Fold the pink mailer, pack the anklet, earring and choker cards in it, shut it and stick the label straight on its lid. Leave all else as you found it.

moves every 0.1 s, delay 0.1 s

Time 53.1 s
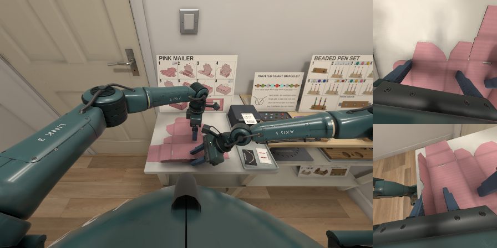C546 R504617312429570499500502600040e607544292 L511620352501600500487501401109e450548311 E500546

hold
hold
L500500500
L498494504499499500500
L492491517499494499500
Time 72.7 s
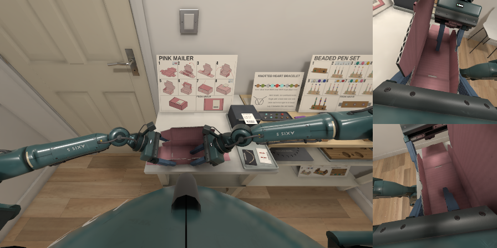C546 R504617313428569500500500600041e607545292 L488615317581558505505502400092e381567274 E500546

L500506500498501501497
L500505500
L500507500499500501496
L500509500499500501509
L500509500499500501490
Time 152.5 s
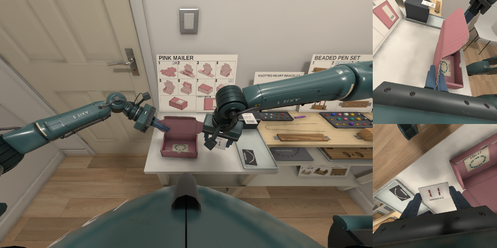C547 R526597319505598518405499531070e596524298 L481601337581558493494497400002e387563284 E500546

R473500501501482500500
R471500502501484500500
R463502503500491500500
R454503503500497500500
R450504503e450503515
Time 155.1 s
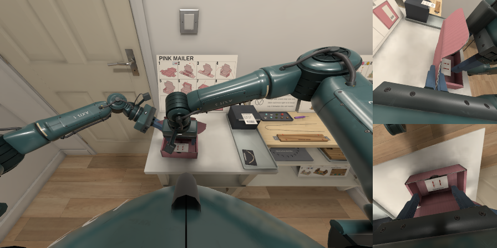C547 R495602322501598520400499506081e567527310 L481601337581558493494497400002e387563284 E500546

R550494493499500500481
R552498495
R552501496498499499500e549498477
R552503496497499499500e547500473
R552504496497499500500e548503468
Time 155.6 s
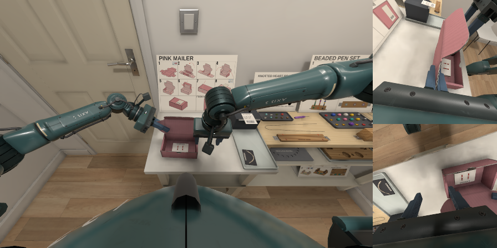C547 R521598318500598519400499505062e593524300 L481601337581558493494497400002e387563284 E500546

R552505496497499500500
R552505496497498499500
R552505497497498499500
R551504497498499500500
R551505496498499500500
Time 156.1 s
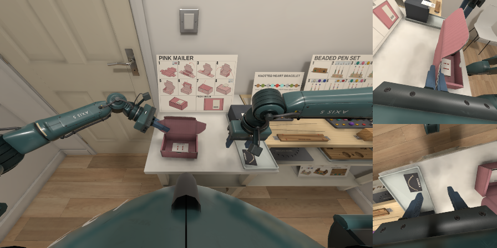C547 R549600316500599514400499502062e617528280 L481601337581558493494497400002e387563284 E500546

R540504497498499499500
R519502499
hold
hold
R501507499497503495500
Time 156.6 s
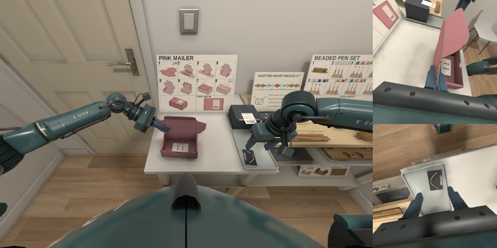C547 R565601315500599512400500501062e626532266 L481601337581558493494497400002e387563284 E500546

R503513498493505490500e486494525
R503516498492506488500e483494529
R502516498493506489500e483497527
R502517497494505490500
R502516498495504492500
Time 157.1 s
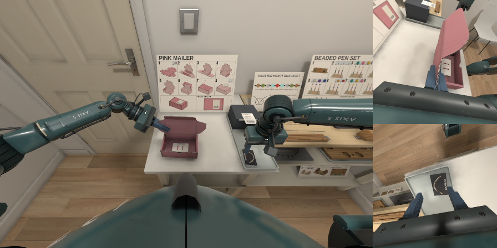C547 R566608314516599501402516508062e620530277 L481601337581558493494497400002e387563284 E500546

R501515499497503495500
R501513499
R504508499
R508503499
R511502499
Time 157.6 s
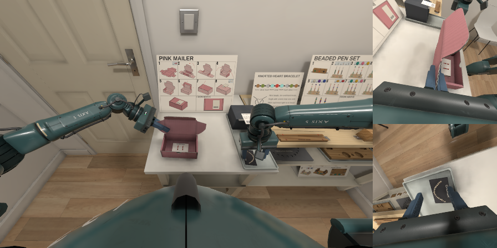C547 R567615313523597495404524512062e616532283 L481601337581558493494497400002e387563284 E500546

R511502499500500500500
R507498499502500503500
R501495500504500506500
R495497501506499509500
R492503501507499510500
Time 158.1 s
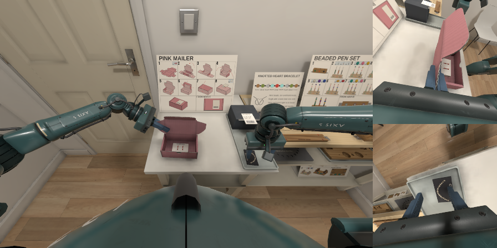C547 R570614313518598499402518512062e620533276 L481601337581558493494497400002e387563284 E500546

R492505501508500510500
R492505501508500509500
R495507500505500506500
R498510500
R500507500
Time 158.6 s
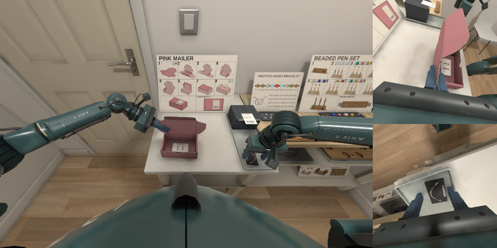C547 R567616313502599511401500513062e625536268 L481601337581558493494497400002e387563284 E500546

hold
hold
R500501500500500500480
hold
hold
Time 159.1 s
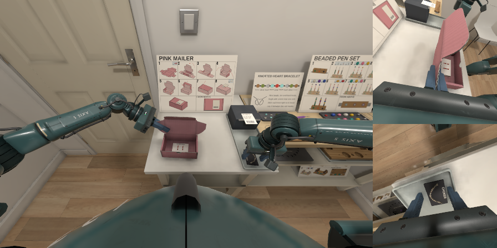C547 R567618313501599512401500513056e625536269 L481601337581558493494497400002e387563284 E500546

hold
hold
hold
R501501500500500500496
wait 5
R500489500
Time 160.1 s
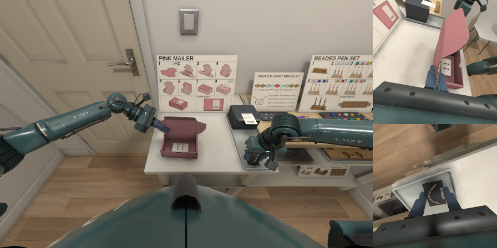C547 R567618313501599512401500513045e625536268 L481601337581558493494497400002e387563284 E500546

R500476501
R499463502
R495459501e501485496
R483468502500499500500e492483511
R470481504501498499500e486486525
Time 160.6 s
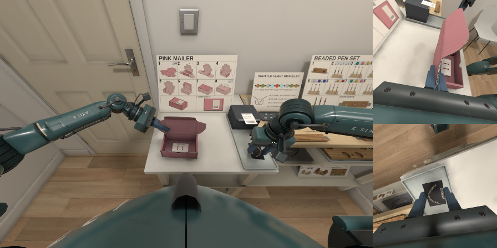C547 R566603313501599512401499513045e626532266 L481601337581558493494497400002e387563284 E500546

R459491506502498499500e477489537
R453497506502499500500e470490542
R451499506502499501500e466491541
R451499507503498501500
R451500507503498500500
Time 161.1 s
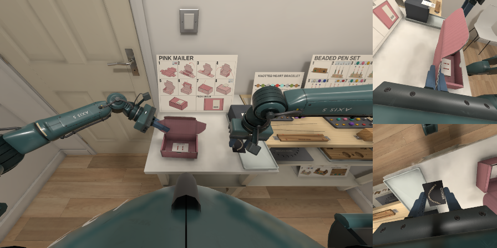C547 R544598316502599515401500510045e613525285 L481601337581558493494497400002e387563284 E500546

R450500506503498500500
R451499506503498500500
R451500506502498500500e454496525
R451501506
R451503505
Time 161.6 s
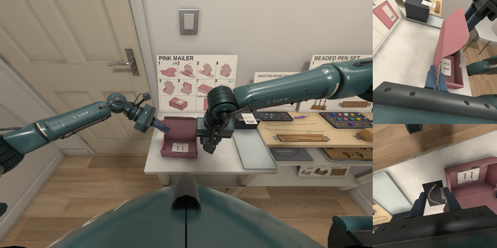C547 R517598319502598519400500507045e589524302 L481601337581558493494497400002e387563284 E500546

R451504505501500501500
R454505506
R468511509
R483519512
R494525511
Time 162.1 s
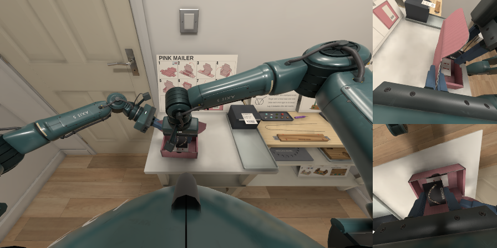C547 R493601322501598520400500507045e565527310 L481601337581558493494497400002e387563284 E500546

R500529507
R501525503
R501517501
R500509500
hold
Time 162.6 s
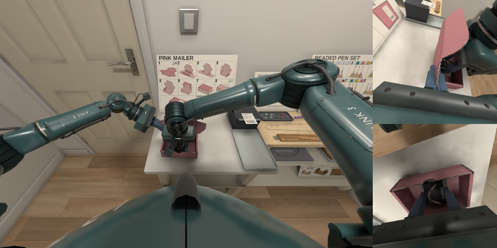C547 R492613326501598520400499506045e562534311 L481601337581558493494497400002e387563284 E500546

hold
hold
R500500501500500500511
hold
R500500500
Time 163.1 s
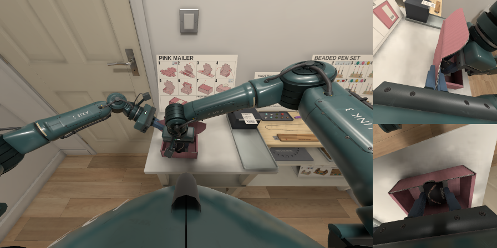C547 R492614326501598520400499506050e562535311 L481601337581558493494497400002e387563284 E500546

hold
R500489497
R500469493
R504462489499502501481
R512469489497505504500e522482495
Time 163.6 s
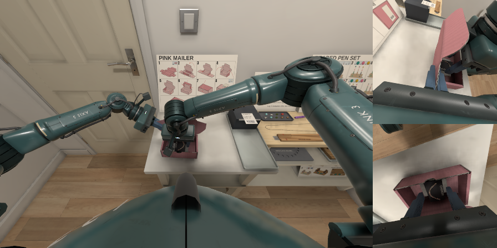C547 R492608324501598520400499506056e563531311 L481601337581558493494497400002e387563284 E500546

R522481491496508508500e536489492
R529490494495511510500
R530494496494513511500
R527497498493513511500
R523499499492513510500
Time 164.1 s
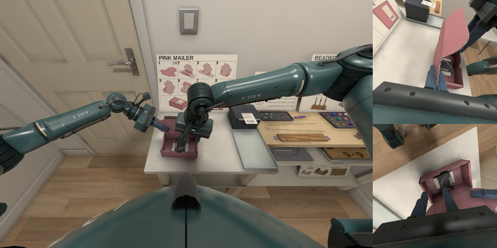C547 R503597320489598514404486523037e583527306 L481601337581558493494497400002e387563284 E500546

R519499501492514510500
R518499502492514510500
R517500502493513510500
R517500502493513510500
R517500502492513510500
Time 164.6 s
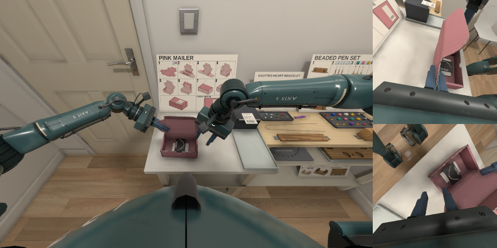C547 R514597320472596505417473549037e601532296 L481601337581558493494497400002e387563284 E500546

R517500502492513509500
R517500503492514509500
R515499504492514510500
R512500506492513510500
R509501509492513509500
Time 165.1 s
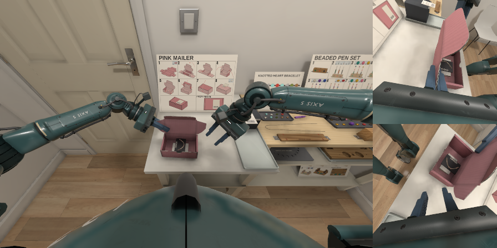C547 R523596322455589501439469572037e614538285 L481601337581558493494497400002e387563284 E500546

R506500513492513509500
R504500514491513510500 L500500500501501500500
R504501514491513510500 L500499499502504500500
R504501513491513509500 L500498499503504500500
R503500514492513509500
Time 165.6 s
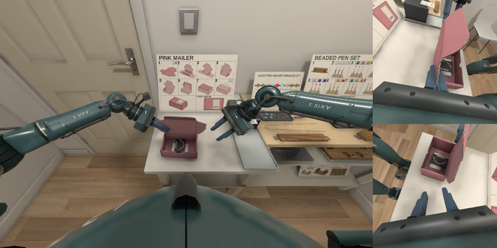C547 R527596328440580500464473589037e618542281 L481601337581559492492498400002e387563284 E500546

R502500515491513509500e501505498
R499500518490512509500e498506502 L500501501
R495500520490511510500e494506507
R493501522489511510500e492508509 L500502500
R493502523489511510500
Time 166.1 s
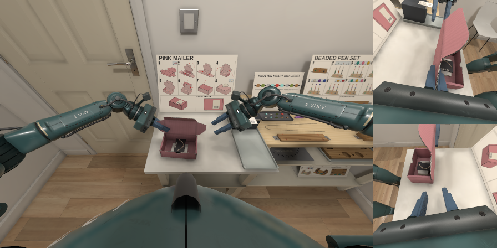C547 R527596337427568502490486599037e617546281 L481601337581559492490500400002e388563284 E500546

R494503523489511510500
R496503517492508508500
R498502508
R499501502499501500500
R500499500
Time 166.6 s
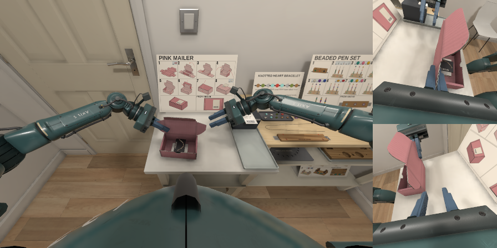C547 R524598347418557503506502600037e613551285 L481601337581559492490500400002e388563284 E500546

R500499500500500500500
R496499497501501500500
R489499492501502500500
R486499487501502500500
R487500484500502500500
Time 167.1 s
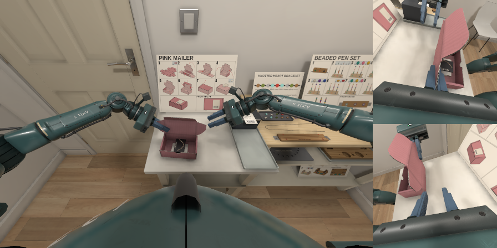C547 R522597345418557505508502600037e613550285 L481601337581559492490500400002e388563284 E500546

R489501482500502500500
R490501481
R489503482
R485504485
R482505489
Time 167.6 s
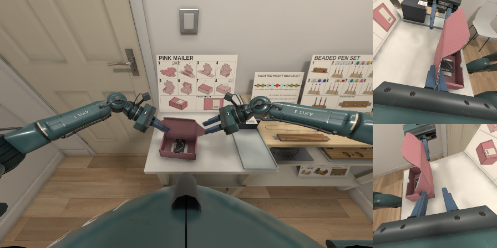C547 R516597336418557508510501599036e615549283 L481601337581559492490500401002e387563284 E500546

R480505496
R480504502
R483503506
R488501506500500500464
R493501503
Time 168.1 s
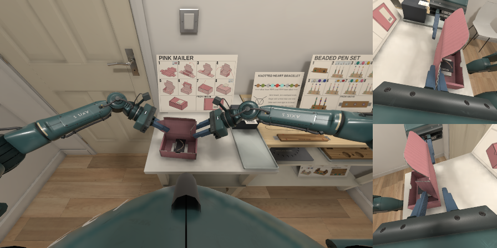C547 R506600334418557507510502599037e610550288 L481601337581558492490500400002e388563284 E500546

hold
L501501500500501500500
hold
R500501501
R500502500
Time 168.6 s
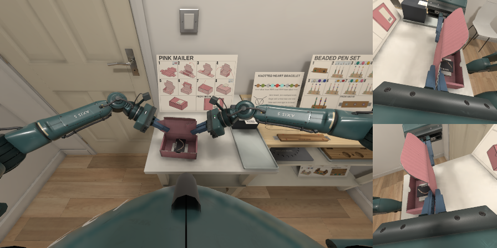C547 R504600335418557507510502600005e609550289 L481601337581559492490500401002e388563285 E500546

R500502501
hold
hold
L500501499500500500534
hold
hold
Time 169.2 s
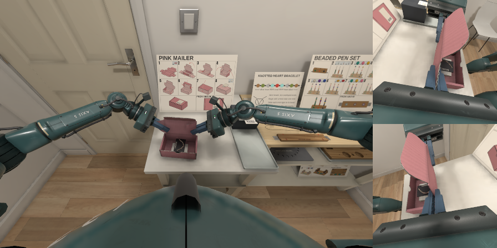C547 R504600335418557506509502600004e609551289 L481601337581559492490500401003e388563285 E500546

hold
hold
hold
hold
hold
L493497502
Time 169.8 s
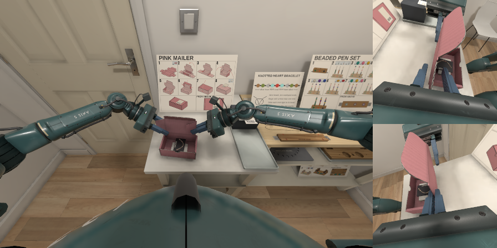C547 R504600335418557507510502600004e609551289 L481601337581559492490500401036e388563284 E500546

L480492503
L470488505
L467487505
L472490507
L479494513
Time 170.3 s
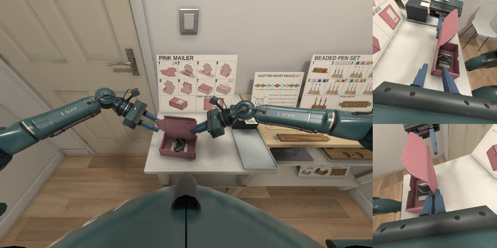C547 R504600335418557507510502600004e609551289 L470597339581559492490500401036e383560281 E500546

L488500520e507497510
L498505528
L503506525
L503504513
hold
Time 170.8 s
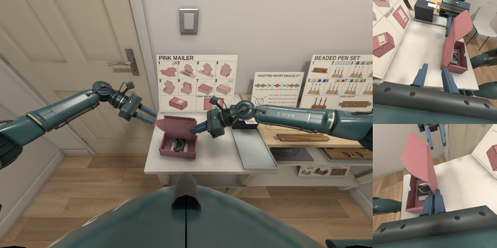C547 R504600335418557507510502599004e609550289 L465597350581559491489500401036e388560286 E500546

hold
hold
L508501497500502500500
L515501493500503500500
L513502487
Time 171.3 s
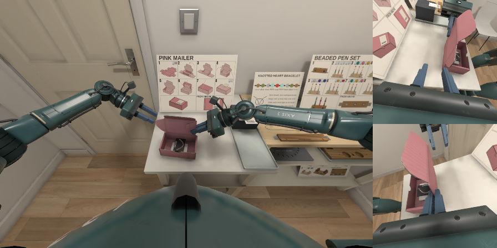C547 R504600335418557507510501600004e609551289 L466597350580559491488500401036e389560287 E500546

L507502483500501500500
L504502481
L506503481
L509505483
L513505486
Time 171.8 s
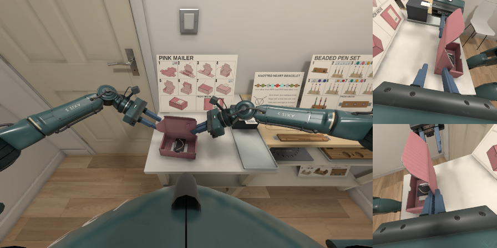C547 R504600335418557507510501600004e609551289 L471598341580559489487500401035e386561284 E500546

L517505491
L519505496
L518503501
L515501503500500500464
L509501503
